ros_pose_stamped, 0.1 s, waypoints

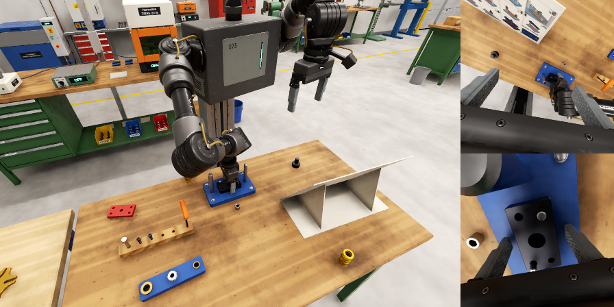R 266 -182 895, 0 0 -100, -98 22 0, 79. L 456 -24 1331, 0 0 -100, 0 -100 0, 110. Base. Camera 811 -539 1624, -63 43 -64, 57 82 -1
right_pose: {position: {x: 0.2659, y: -0.1823, z: 0.8946}, orientation: {x: 0.625, y: -0.781, z: 0.002, w: 0.000}}
right_gripper: {position: 0.0795}
left_pose: {position: {x: 0.4565, y: -0.0241, z: 1.3311}, orientation: {x: -1.000, y: 0.000, z: 0.000, w: 0.000}}
left_gripper: {position: 0.1100}
base: {forward: 0.0000, left: 0.0000, turn_left: 0.000}

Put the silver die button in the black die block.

right_pose: {position: {x: 0.2669, y: -0.1825, z: 0.9130}, orientation: {x: 0.625, y: -0.781, z: 0.002, w: 0.001}}
left_pose: {position: {x: 0.4565, y: -0.0238, z: 1.3307}, orientation: {x: -1.000, y: 0.000, z: 0.000, w: 0.000}}
base: {forward: -0.0001, left: 0.0000, turn_left: 0.000}
